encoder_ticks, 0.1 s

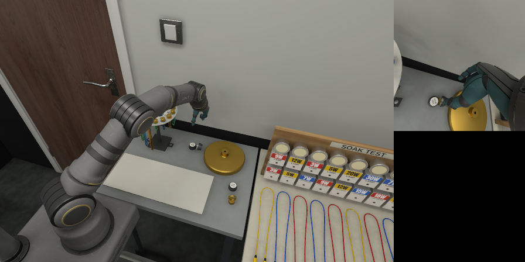R joints 33 47 21 70 -15 39 14, 608 -170 152, -13 20 -97, 89 -40 -21, 36, tips 13 6 105, 13 73 105, 5 37 62. Torso joints 579. Base. Camera -151 -391 847, 69 21 -69, 30 -95 1
2426,2586,2282,2845,1873,2497,2213,36,13,6,105,13,73,105,5,37,62,579,0,0,2048

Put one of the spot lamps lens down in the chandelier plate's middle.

2601,2723,2444,2759,1976,2552,1918,31,13,9,105,13,70,105,5,37,62,579,0,0,2048
